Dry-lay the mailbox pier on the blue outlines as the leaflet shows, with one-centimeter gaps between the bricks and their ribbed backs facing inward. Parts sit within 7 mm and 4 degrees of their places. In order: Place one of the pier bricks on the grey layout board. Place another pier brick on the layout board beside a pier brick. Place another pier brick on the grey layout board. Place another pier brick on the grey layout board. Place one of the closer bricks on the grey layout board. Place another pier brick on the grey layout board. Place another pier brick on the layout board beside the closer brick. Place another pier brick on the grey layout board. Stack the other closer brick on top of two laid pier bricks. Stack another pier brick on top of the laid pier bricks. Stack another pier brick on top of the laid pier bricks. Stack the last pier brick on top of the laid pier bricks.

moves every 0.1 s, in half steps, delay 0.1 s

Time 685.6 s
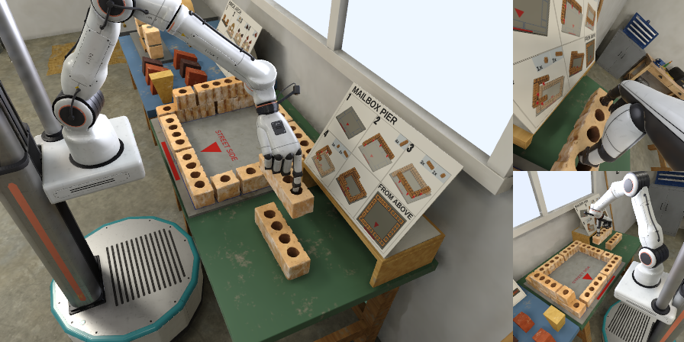C542 R517692467501600499539499408080t523498677i522636678m509564589r486561579l468560572e410571493

R424466576
R423472577
R421476576
R421476576
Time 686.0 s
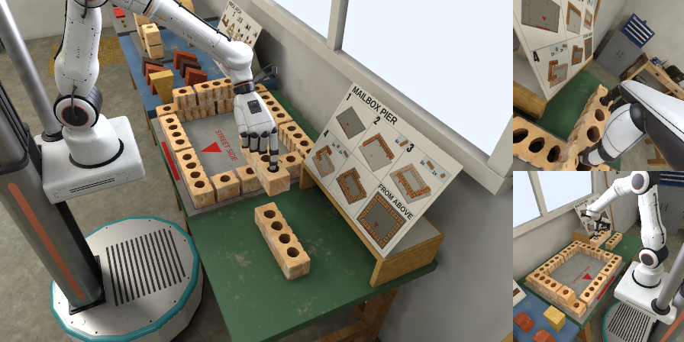C542 R500688484501600499539499408080t523498677i522636678m509564589r486561579l468560572e396566497

R423476575
R423478577
R422478579
R423478575
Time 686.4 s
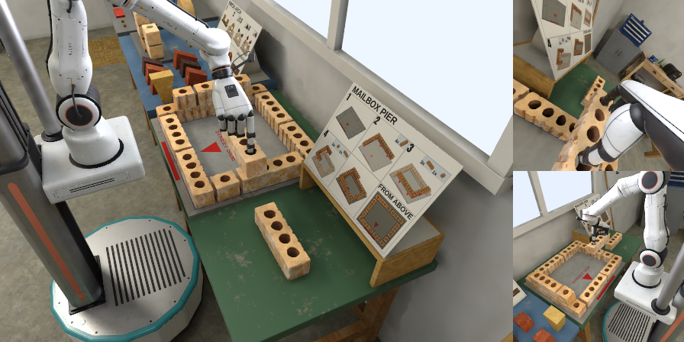C542 R484685501502600499539498408081t523498677i522636678m509564589r486561579l468560572e385563498

R421476576
R421478576
R424478576
R423478577
